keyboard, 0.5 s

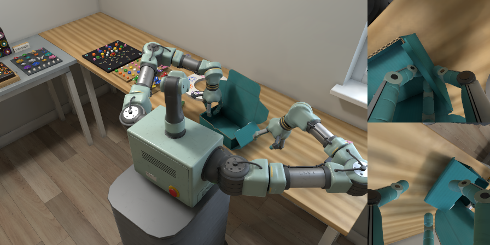R 322 921 934, -32 87 38, -55 -50 67, 76, tips 0 -46 147, 40 23 147, -40 23 147. L 111 976 1178, 0 100 1, -64 -1 77, 15, tips 0 16 147, 13 -8 147, -13 -8 147. Base. Camera 1032, -2 66 75, 100 3 0

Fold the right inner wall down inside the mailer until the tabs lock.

R> d28 f55 w28 q6 L> d12 s2 q7 x15 thumb 0 -19 -8 index -14 8 -9 middle 19 14 -12
